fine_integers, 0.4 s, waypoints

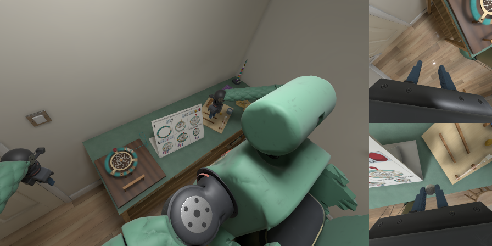R 523 -453 207, 0 0 -100, 1 -100 0, 23. L 585 594 286, 0 0 -100, -75 -66 0, 42. Base. Camera 62 371 1130, 43 -49 -76, -61 -78 16
52293,-45349,20674,31379,215,37,2297,58496,59417,28629,28603,-12925,23,4165,0,0,0

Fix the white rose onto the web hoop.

51682,-29992,21580,31424,227,14,0,58505,59453,28596,28601,-12924,24,4165,0,2,3
